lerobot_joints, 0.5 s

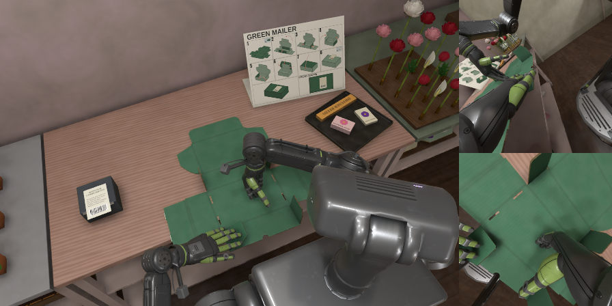R joints 58 12 -61 90 61 -111 56, 391 -14 873, -66 -11 -74, 73 12 -67, 96, tips 15 -12 123, 22 103 124, 3 102 126, -12 107 121, -28 105 102. L joints -13 35 3 124 81 -83 -59, 280 186 812, 2 -22 -98, -15 96 -22, 29, tips 55 -104 75, 26 -141 100, 4 -154 100, -18 -145 98, -40 -121 88. Torso joints 408. Base. Camera -68 207 1806, 58 -17 -80, -35 -93 -6
{"right_j1.pos": 57.7, "right_j2.pos": 11.7, "right_j3.pos": -61.2, "right_j4.pos": 89.6, "right_j5.pos": 61.2, "right_j6.pos": -111.2, "right_j7.pos": 56.4, "right_grip.pos": 100, "right_thumb_x.pos": 15.1, "right_thumb_y.pos": -12.3, "right_thumb_z.pos": 123.0, "right_index_x.pos": 21.7, "right_index_y.pos": 103.1, "right_index_z.pos": 124.4, "right_middle_x.pos": 3.4, "right_middle_y.pos": 102.5, "right_middle_z.pos": 126.0, "right_ring_x.pos": -11.8, "right_ring_y.pos": 107.3, "right_ring_z.pos": 121.0, "right_little_x.pos": -27.9, "right_little_y.pos": 104.6, "right_little_z.pos": 102.0, "left_j1.pos": -12.9, "left_j2.pos": 35.5, "left_j3.pos": 3.4, "left_j4.pos": 124.0, "left_j5.pos": 81.0, "left_j6.pos": -82.9, "left_j7.pos": -59.5, "left_grip.pos": 30, "left_thumb_x.pos": 55.0, "left_thumb_y.pos": -103.9, "left_thumb_z.pos": 74.9, "left_index_x.pos": 26.1, "left_index_y.pos": -140.9, "left_index_z.pos": 100.3, "left_middle_x.pos": 3.8, "left_middle_y.pos": -154.3, "left_middle_z.pos": 99.9, "left_ring_x.pos": -18.0, "left_ring_y.pos": -144.7, "left_ring_z.pos": 97.8, "left_little_x.pos": -39.5, "left_little_y.pos": -120.7, "left_little_z.pos": 88.2, "t1.pos": 408.0, "forward.pos": 0.0, "left.pos": 0.0, "turn_left.pos": 0.0}

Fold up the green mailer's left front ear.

{"right_j1.pos": 56.6, "right_j2.pos": 11.4, "right_j3.pos": -61.9, "right_j4.pos": 87.2, "right_j5.pos": 62.1, "right_j6.pos": -111.1, "right_j7.pos": 54.9, "right_grip.pos": 100, "right_thumb_x.pos": 15.5, "right_thumb_y.pos": -12.4, "right_thumb_z.pos": 123.1, "right_index_x.pos": 21.5, "right_index_y.pos": 104.1, "right_index_z.pos": 124.5, "right_middle_x.pos": 3.3, "right_middle_y.pos": 130.5, "right_middle_z.pos": 118.0, "right_ring_x.pos": -11.8, "right_ring_y.pos": 113.3, "right_ring_z.pos": 120.0, "right_little_x.pos": -28.2, "right_little_y.pos": 104.4, "right_little_z.pos": 103.0, "left_j1.pos": -14.4, "left_j2.pos": 34.2, "left_j3.pos": 0.8, "left_j4.pos": 122.6, "left_j5.pos": 80.5, "left_j6.pos": -81.4, "left_j7.pos": -63.7, "left_grip.pos": 30, "left_thumb_x.pos": 55.0, "left_thumb_y.pos": -103.5, "left_thumb_z.pos": 74.3, "left_index_x.pos": 27.0, "left_index_y.pos": -143.2, "left_index_z.pos": 97.0, "left_middle_x.pos": 4.7, "left_middle_y.pos": -153.8, "left_middle_z.pos": 101.1, "left_ring_x.pos": -17.8, "left_ring_y.pos": -144.2, "left_ring_z.pos": 98.2, "left_little_x.pos": -39.9, "left_little_y.pos": -122.3, "left_little_z.pos": 85.7, "t1.pos": 407.4, "forward.pos": -0.1, "left.pos": 0.0, "turn_left.pos": 0.0}
